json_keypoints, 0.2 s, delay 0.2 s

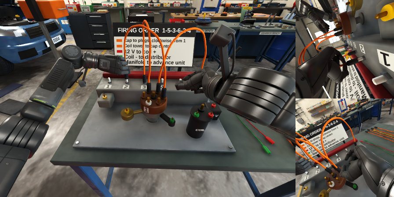R 513 -106 227, 55 62 -56, 75 -67 -1, 8, tips 17 30 107, 18 64 108, 7 43 74, -10 40 66, -21 39 59. L 711 93 173, 72 -58 -38, 62 79 -4, 0, tips 18 -37 106, 19 -53 108, 7 -45 62, -10 -44 55, -22 -42 50. Base. Head 0 30. Camera 175 0 444, 76 0 -65, 0 -100 0
{"right": {"points": [447.0, -180.6, 293.5, 502.5, -96.3, 226.9, 523.5, -115.1, 226.7], "thumb": [17.4, 30.4, 106.7], "index": [17.6, 64.0, 107.9], "middle": [6.6, 43.2, 73.8], "ring": [-9.9, 40.2, 65.6], "little": [-21.4, 38.7, 59.2]}, "left": {"points": [624.5, 162.7, 219.0, 716.8, 100.8, 172.7, 704.5, 85.1, 173.4], "thumb": [17.5, -36.6, 105.9], "index": [18.9, -53.1, 107.9], "middle": [6.8, -44.9, 62.0], "ring": [-10.0, -43.5, 55.4], "little": [-21.9, -41.8, 50.5]}, "base": [0.0, 0.0, 0.000], "head": [-0.002, 0.523]}

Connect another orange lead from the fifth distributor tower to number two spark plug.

{"right": {"points": [447.0, -180.6, 293.4, 502.5, -96.4, 226.9, 523.5, -115.1, 226.6], "thumb": [17.5, 30.6, 106.7], "index": [17.2, 63.8, 107.7], "middle": [6.6, 44.1, 73.4], "ring": [-10.0, 40.2, 65.5], "little": [-21.2, 38.7, 59.2]}, "left": {"points": [625.2, 163.0, 213.4, 717.6, 101.3, 166.9, 705.3, 85.6, 167.7], "thumb": [19.6, -50.0, 98.6], "index": [21.9, -40.2, 99.7], "middle": [6.8, -44.9, 62.1], "ring": [-10.9, -43.5, 54.8], "little": [-21.4, -41.7, 50.7]}, "base": [0.0, 0.1, 0.000], "head": [-0.004, 0.525]}
